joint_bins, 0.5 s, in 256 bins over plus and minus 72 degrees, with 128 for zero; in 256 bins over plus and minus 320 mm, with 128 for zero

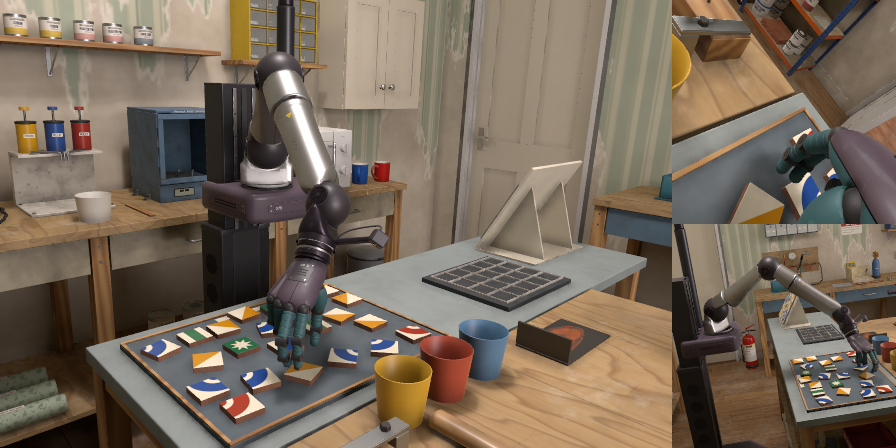R joints 31 60 10 67 -59 35 82, 648 -354 915, 0 -1 -100, 42 -91 2, 64, tips 15 7 124, 24 86 125, 6 87 125, -10 40 66, -21 39 60. Torso joints 739. Base. Camera 1239 -850 1311, -71 66 -24, 68 73 3

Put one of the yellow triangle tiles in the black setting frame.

129 130 129 127 125 127 131 171 128 128 128 128 128 128 128 128 128 128 128 128 128 128 128 128 128 128 128
